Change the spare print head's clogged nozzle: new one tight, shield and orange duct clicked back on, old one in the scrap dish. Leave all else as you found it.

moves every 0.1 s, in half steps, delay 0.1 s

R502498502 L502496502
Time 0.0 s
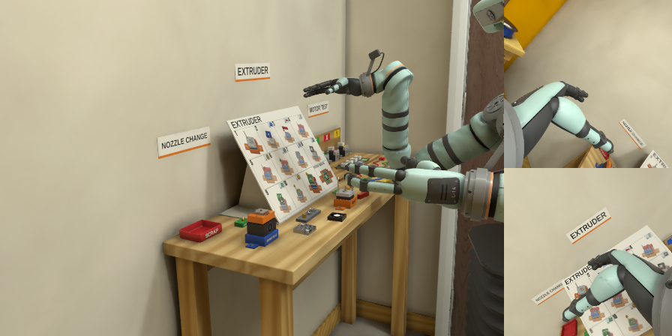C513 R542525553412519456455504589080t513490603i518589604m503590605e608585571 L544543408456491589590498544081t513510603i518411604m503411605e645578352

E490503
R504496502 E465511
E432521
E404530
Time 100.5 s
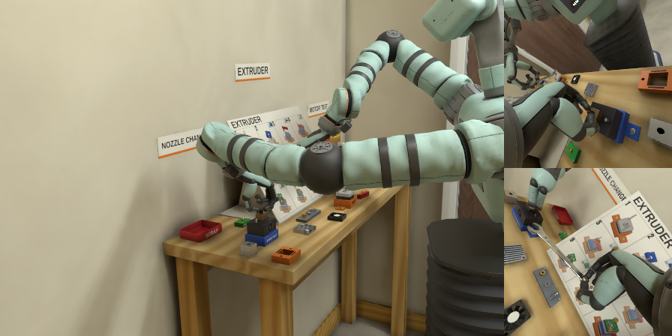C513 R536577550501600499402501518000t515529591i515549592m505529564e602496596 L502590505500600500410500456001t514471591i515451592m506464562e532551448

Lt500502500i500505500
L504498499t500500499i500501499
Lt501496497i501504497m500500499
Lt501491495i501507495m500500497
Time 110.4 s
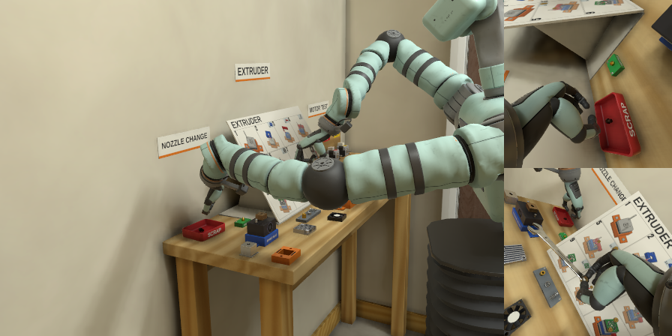C513 R536577550501600500402501518000t515529591i515549592m505529564e602496596 L469594522461592506491503400007t515475591i515446592m505463562e532557444

L537496517503472480500e497490503
L538498516503470477500
L538496516503470477500
L537496517504472479500
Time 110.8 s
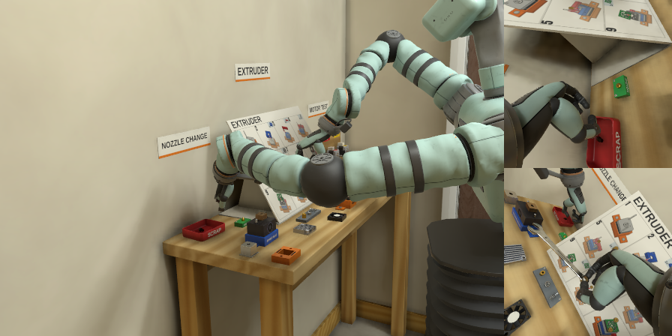C513 R536577550501600500402501518000t515529591i515549592m505529564e602496596 L477594526476597501515504401007t515475591i515446592m505463562e531556443

L537498517503472480500
L538500519503472480500
L537502517503472480500
L528512511503478483500
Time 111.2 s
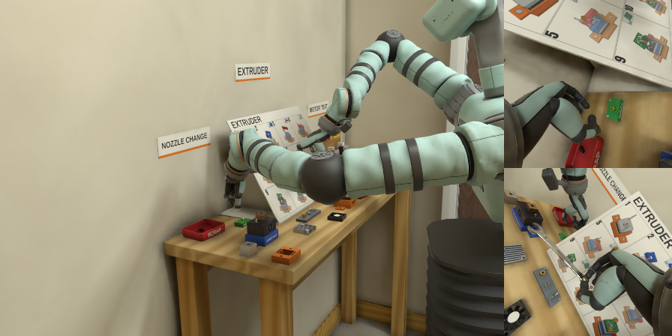C513 R536577550501600500402501518000t515529591i515549592m505529564e602496596 L485594531491600499536503407007t515475591i515446592m505463562e531555444

L517522506501488490500
L508518500
L504504499501498499500
hold
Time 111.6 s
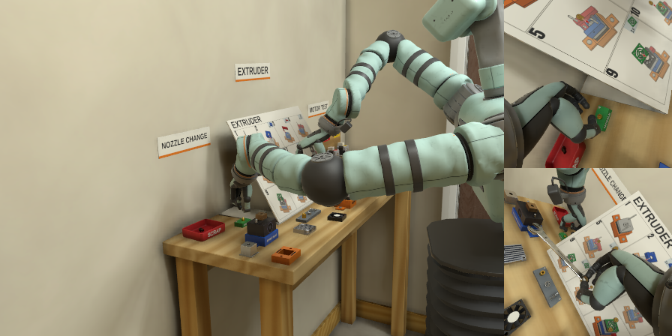C513 R536577550501600499402501518000t515529591i515549592m505529564e602496596 L489598533499600500546500411007t515475591i515446592m505463562e532556445

hold
L503510497501496501500
L503524497506492503500
L501526496506492503500
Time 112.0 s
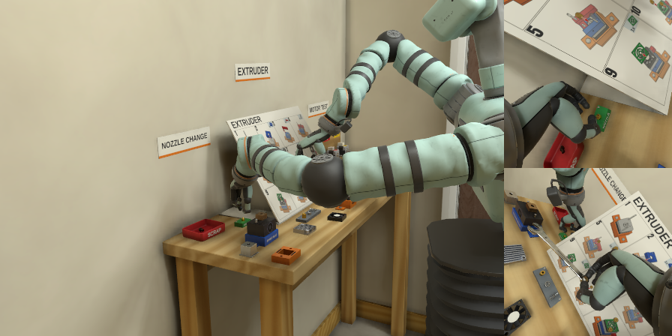C513 R536577550501600499402501518000t515529591i515549592m505529564e602496596 L490601533499600501549502413007t515475591i515446592m505463562e532558444

L501522496506492503500
L503512497
hold
hold
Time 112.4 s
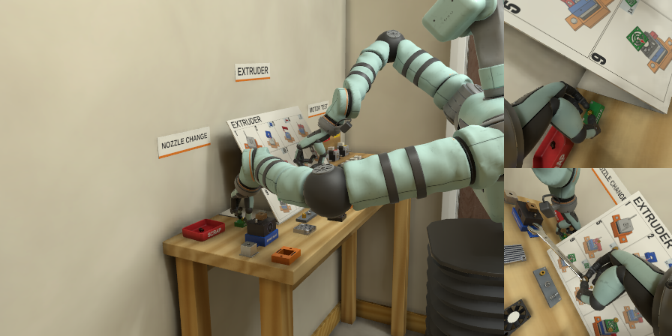C513 R536577550501600500402501518000t515529591i515549592m505529564e602496596 L490605533498600505553505415007t514474590i515446592m505463562e533561443

Lt500497500i500503500
Lt500495500i500505500
hold
Li500505500
Li500505500
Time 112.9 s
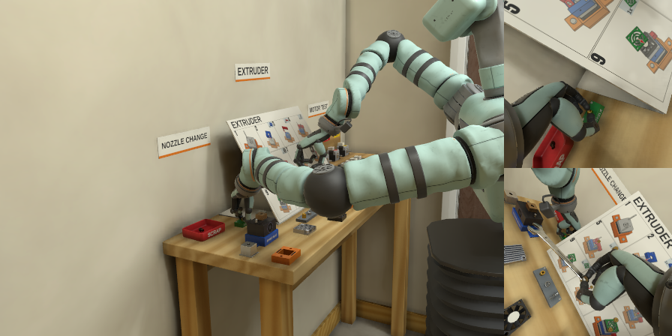C513 R536577550501600500402501518000t515529591i515549592m505529564e602496596 L490605533498600504553505415001t514470590i515450592m505463562e533561443

Lt500503500i500501500
Lt501499498i501503498m500500499
Lt501494496i501506496m500500497
Lt501491495i501508495
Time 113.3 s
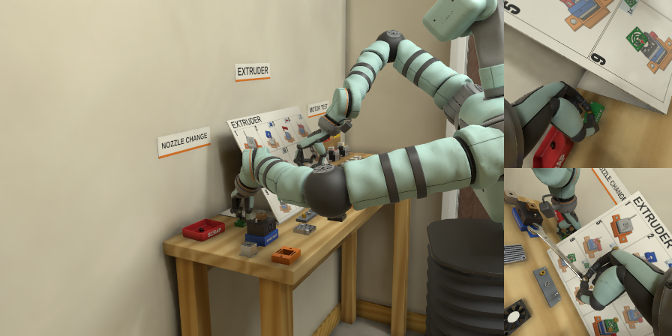C513 R536577550501600500402501518000t515529591i515549592m505529564e602496596 L490605533498600504553505415001t514471590i515453591m506463562e533561443

Lt501492496i501507496m500500497
Lt501490496i502508496m500500497
hold
Lm500500497
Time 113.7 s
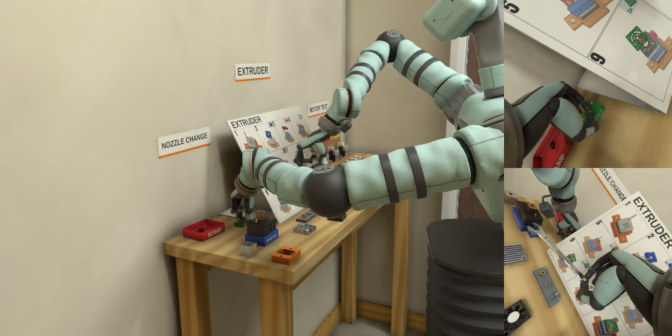C513 R536577550501600500402501518000t515529591i515549592m505529564e602496596 L490605533498600504553505415000t515470590i516453591m506463558e533561443

Li500509495m499503500
hold
hold
Lm500502501
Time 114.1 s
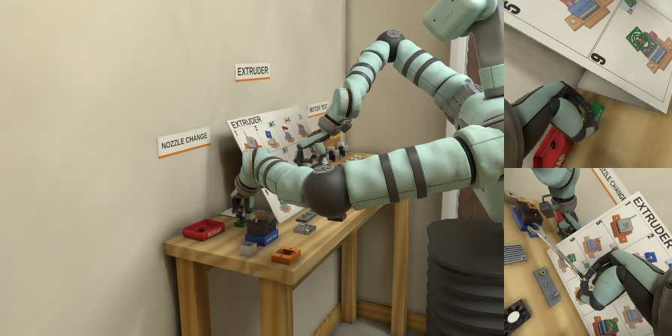C513 R536577550501600500402501518000t515529591i515549592m505529564e602496596 L490605533498600505553505415000t514470590i515453592m505466557e533561443

L501498499m500502502
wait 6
L501496499
hold
L501494499
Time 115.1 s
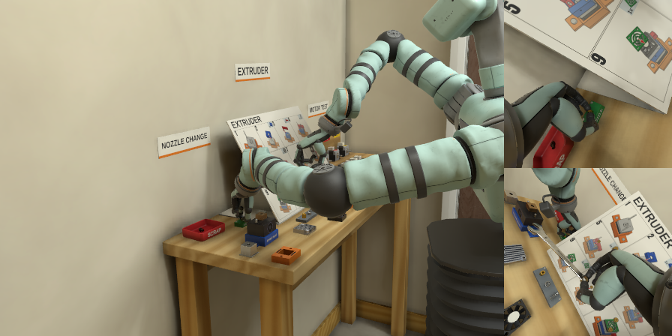C513 R536577550501600500402501518000t515529591i515549592m505529564e602496596 L489605533498600504553505415000t514470590i515453592m505468559e533561443

hold
L503492497
L501492499
L501492499
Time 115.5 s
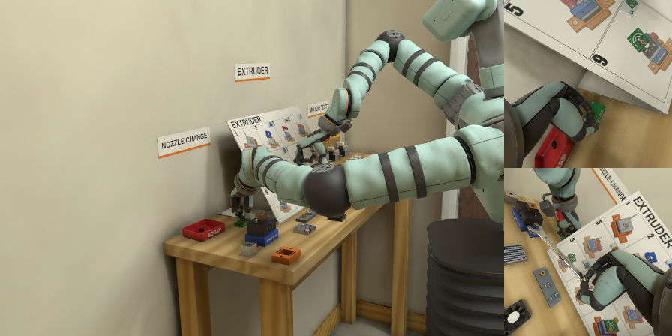C513 R536577550501600500402501518000t515529591i515549592m505529564e602496596 L489604533498600504553505415000t514470590i515453592m505468559e533560443

hold
L501492499
L501490499
L503486497
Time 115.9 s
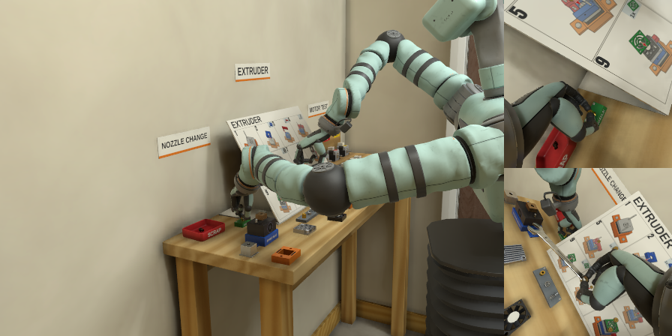C513 R536577550501600500402501518000t515529591i515549592m505529564e602496596 L489603533498600504553505415000t514470590i516453592m505468559e532560443

L504472499
L504454496
L509436486500506500500
L514428475500516500500
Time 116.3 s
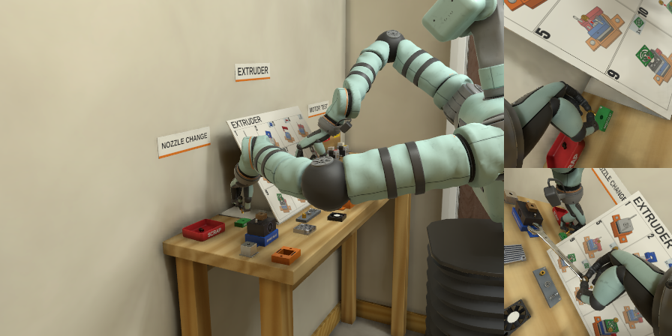C513 R536577550501600499402501518000t515529591i515549592m505529564e602496596 L490596532497600504552505415000t514470590i515453592m505468559e532557442

L517444460500524500500
L520466449500530500500
L523484446500532500500
L523492446499532499500
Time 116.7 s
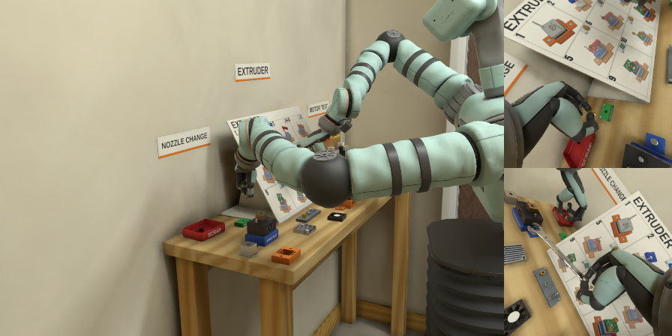C513 R536577550501600499402501518000t515529591i515549592m505529564e602496596 L494586522497600505532506405000t514470590i515453592m505468559e530553430

L524496445499532499500
L524496445500532497500
L523498446500534497500
L523500449500532500500
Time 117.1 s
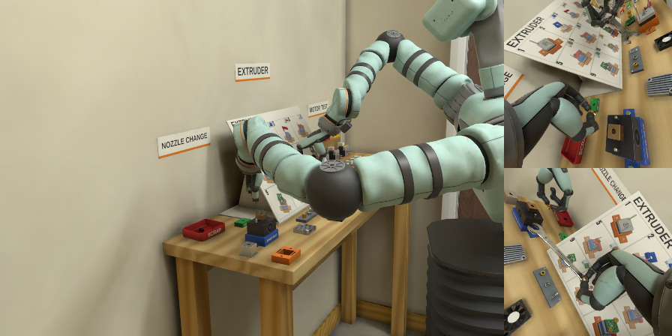C513 R536577550501600499402501518000t515529591i515549592m505529564e602496596 L499585510499600505508505400000t514470590i515453592m505468559e532555420

L517506463500522500500
L510514479499512499500
L506512492
hold
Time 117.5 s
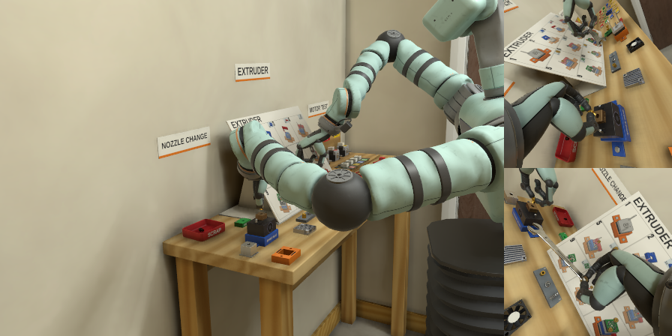C513 R536577550501600500402501518000t515529591i515549592m505529564e602496596 L502587505500600505497505400000t514470590i515453592m505468559e533557416

hold
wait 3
L501496501
hold
hold
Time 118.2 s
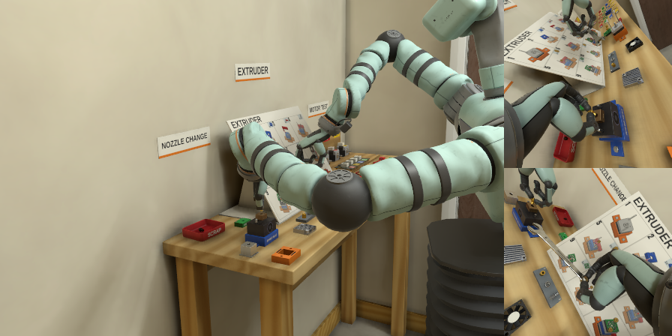C513 R536577550501600500402501518000t515529591i515549592m505529564e602496596 L501587505500600505497505400000t514470590i515453592m505468559e533557417

L501498499
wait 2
L501500501
L501504501
L501504499
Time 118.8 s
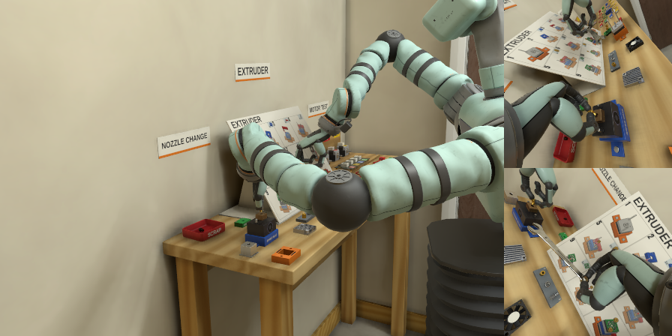C513 R536577550501600500402501518000t515529591i515549592m505529564e602496596 L501588505500600505497505400000t514470590i515453592m505468559e533557417

L501500499
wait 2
L503498500
L503500500
hold
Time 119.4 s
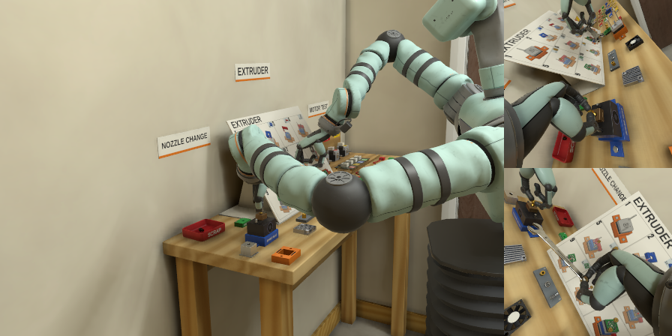C513 R536577550501600500402501518000t515529591i515549592m505529564e602496596 L501589505500600505497505400000t514470590i515453592m505468559e533558417

L501500499
hold
L501500499
hold
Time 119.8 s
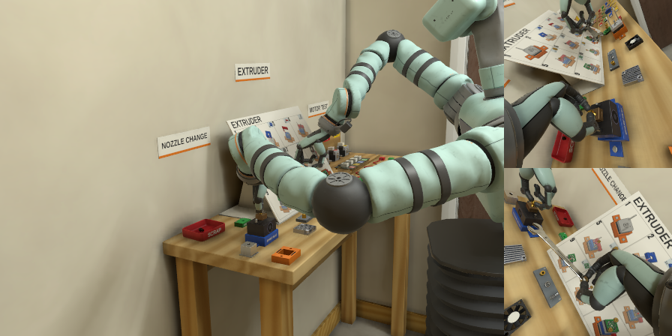C513 R536577550501600500402501518000t515529591i515549592m505529564e602496596 L501590505500600505497505400000t514470590i516453592m505468559e533558417

L503500500
hold
hold
L503500500500508500500
L503500500500518500500
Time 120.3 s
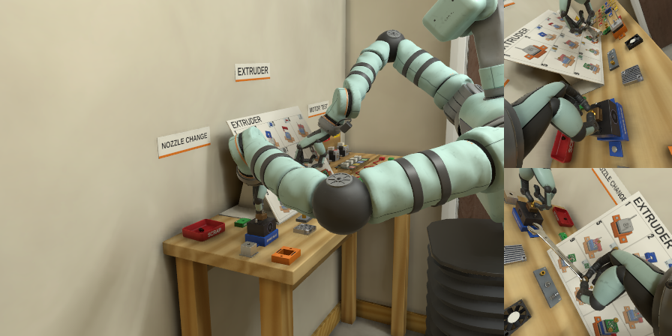C513 R536577550501600500402501518000t515529591i515549592m505529564e602496596 L501590505500600505496505400000t514470590i516453592m505468559e533558417

L503500500500532500500
L503500500500548500500
L503500500500560500500
L504500501500568500500
